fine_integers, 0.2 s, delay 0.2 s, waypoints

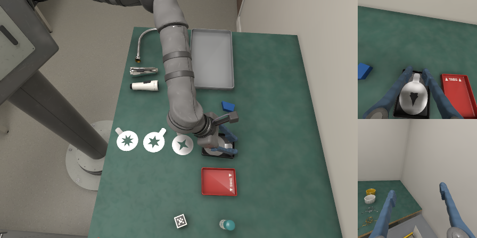R 396 -538 440, 98 -17 -7, -13 -90 41, 124. L 759 180 29, 61 25 -75, 38 -92 0, 28. Camera 714 -104 716, -21 37 -91, 87 49 0
39551,-53804,44012,20298,2503,18242,12400,75940,18018,2858,-27603,-5460,-10493,2770

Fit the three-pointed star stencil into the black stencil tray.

39552,-53803,44013,20298,2504,18241,12400,75913,18005,4902,-27684,-5235,-10480,6770
